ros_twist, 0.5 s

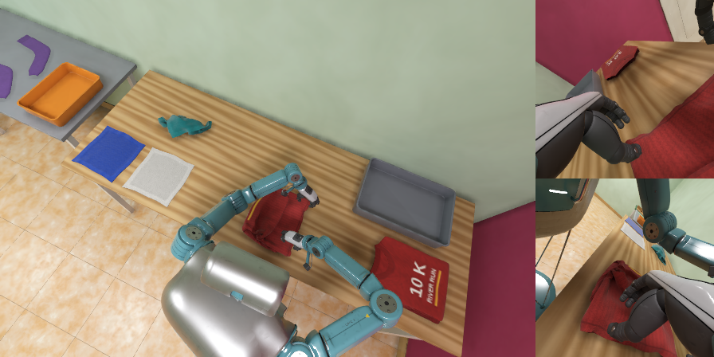R 383 -1 98, 0 0 -100, -6 100 0, 42, tips 16 18 124, 21 75 125, 4 75 126. L 588 74 95, -1 -1 -100, -33 94 0, 41, tips 15 -19 124, 21 -75 125, 4 -75 125. Base. Camera 57 -37 1296, 37 24 -90, 68 -73 8

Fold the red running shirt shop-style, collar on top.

right_twist: {linear: {x: -0.009, y: 0.009, z: -0.018}, angular: {x: 0.00, y: 0.00, z: 0.41}}
right_gripper: {position: 0.042}
right_thumb: {thumb_x: 0.000, thumb_y: 0.000, thumb_z: 0.000}
right_index: {index_x: 0.000, index_y: 0.000, index_z: 0.000}
right_middle: {middle_x: 0.000, middle_y: 0.000, middle_z: 0.000}
left_twist: {linear: {x: 0.000, y: 0.000, z: -0.012}, angular: {x: 0.00, y: 0.00, z: -0.04}}
left_gripper: {position: 0.042}
left_thumb: {thumb_x: 0.000, thumb_y: 0.000, thumb_z: 0.000}
left_index: {index_x: 0.000, index_y: 0.000, index_z: 0.000}
left_middle: {middle_x: 0.000, middle_y: 0.000, middle_z: 0.000}
cmd_vel: {linear: {x: 0.000, y: 0.000}, angular: {z: 0.000}}
